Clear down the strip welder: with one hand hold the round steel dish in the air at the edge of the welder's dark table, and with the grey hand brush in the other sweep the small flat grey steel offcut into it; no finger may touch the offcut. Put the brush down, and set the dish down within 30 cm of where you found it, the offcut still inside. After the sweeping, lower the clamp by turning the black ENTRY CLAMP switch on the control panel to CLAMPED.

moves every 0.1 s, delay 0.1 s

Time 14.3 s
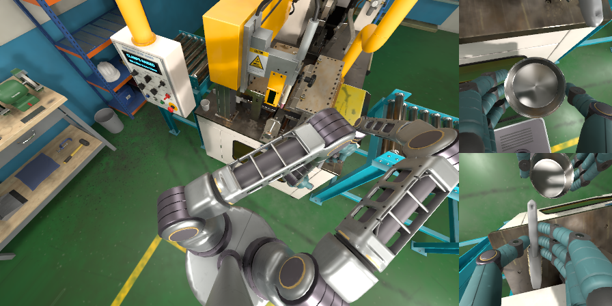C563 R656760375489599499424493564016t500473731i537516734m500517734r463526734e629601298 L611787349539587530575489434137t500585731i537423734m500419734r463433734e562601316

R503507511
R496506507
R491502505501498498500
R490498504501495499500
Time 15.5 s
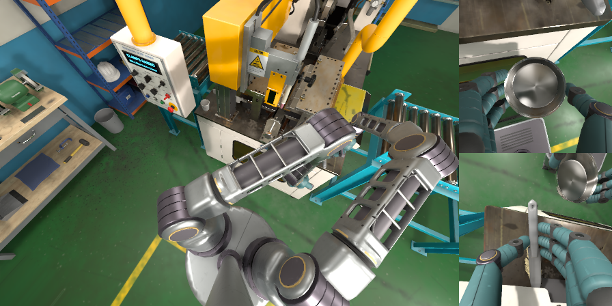C563 R659763380492600495403493524016t500473731i537517735m500517734r463525734e630610301 L611787349539587530575489434137t500585731i537423734m500419734r463433734e562601316

R505498498500479500500 L501498503
R505498498500479500500 L504498507
R506498498500479499500 L506498511
R505498499500479499500 L507498513
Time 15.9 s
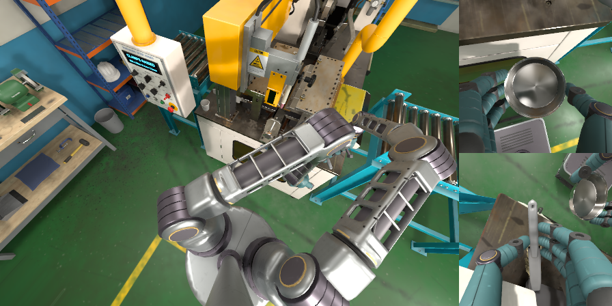C563 R662763379494599492401493492016t500473731i537517735m500517734r463525734e631613300 L613787351539587530575489434137t500585731i537423734m500419734r463433734e562601317

R504498498500479499500 L508498514
R503498497500479500500 L507498514
R501498495500479500500 L507498513
R500498494500479499500 L505498510
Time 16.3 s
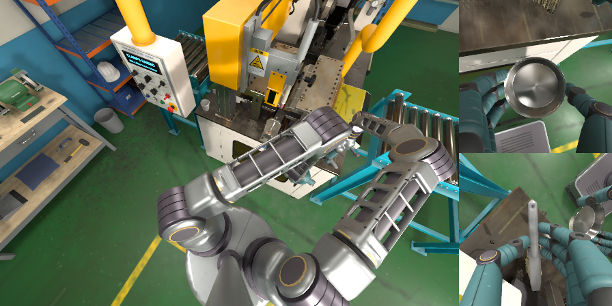C563 R664763378497600491408493462016t500473731i537517735m500517734r463525734e632614299 L616788356539587529575489434137t500585731i537423734m500419734r463433734e561603319

R498498493500479499500 L504497508
R497498492500479500500 L502497507e500505503
R497498491499479500500 L502497506e500504502
R497498492499481500500 L502497504e500505502
